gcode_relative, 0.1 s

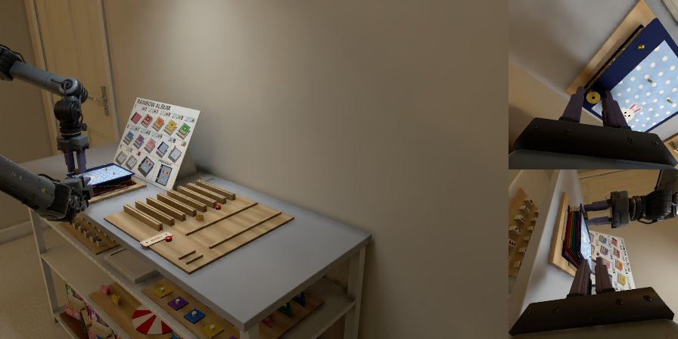R 299 -89 84, 64 77 -5, -1 7 100, 13. L 352 110 70, -1 1 -100, 51 -86 -1, 33. Base. Camera -158 -1316 555, 66 67 -34, 71 -70 -1

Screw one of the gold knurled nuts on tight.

T2 G91 G1 X0.0 Y0.0 Z0.0 A0.0 B0.0 C0.0 S31.9
